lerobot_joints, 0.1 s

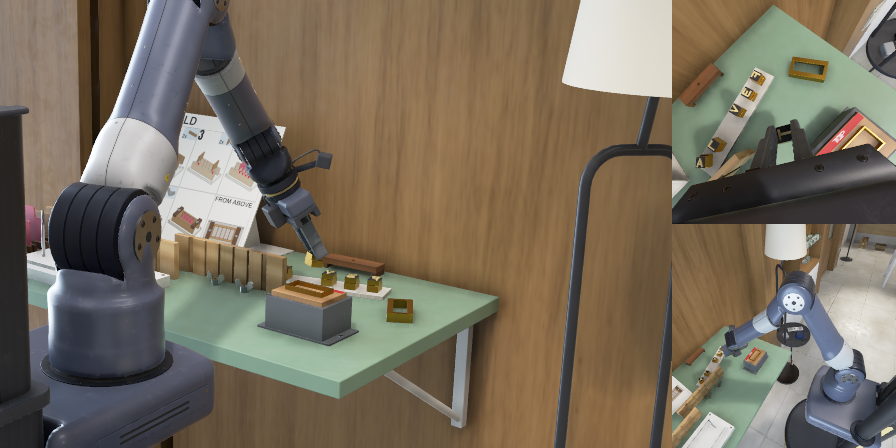R joints -11 42 88 -41 34 76, 604 28 109, 42 -29 -86, -55 -83 1, 21. Torso joints 547. Base. Camera -878 -872 580, 84 49 -24, 51 -86 4
{"j1.pos": -11.4, "j2.pos": 42.0, "j3.pos": 88.4, "j4.pos": -40.5, "j5.pos": 33.9, "j6.pos": 76.0, "grip.pos": 19, "t1.pos": 547.3, "forward.pos": 0.0, "left.pos": 0.0, "turn_left.pos": 0.0}

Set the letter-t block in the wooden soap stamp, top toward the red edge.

{"j1.pos": -12.9, "j2.pos": 41.6, "j3.pos": 88.7, "j4.pos": -43.7, "j5.pos": 44.3, "j6.pos": 94.7, "grip.pos": 0, "t1.pos": 547.3, "forward.pos": 0.0, "left.pos": 0.0, "turn_left.pos": 0.0}
